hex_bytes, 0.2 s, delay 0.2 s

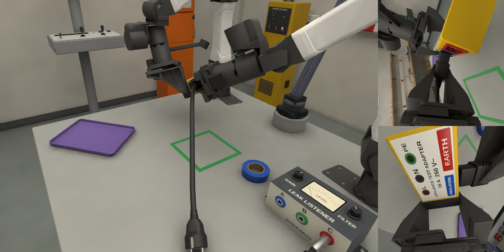R -6 280 705, 25 89 -38, -7 -38 -92, 64. L 24 238 642, -79 48 38, 42 88 -23, 25. Camera 1232, 1 50 87, 100 -2 0

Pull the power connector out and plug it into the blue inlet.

7E78058037F97EC7F647B8187E28067A77298F3CC4
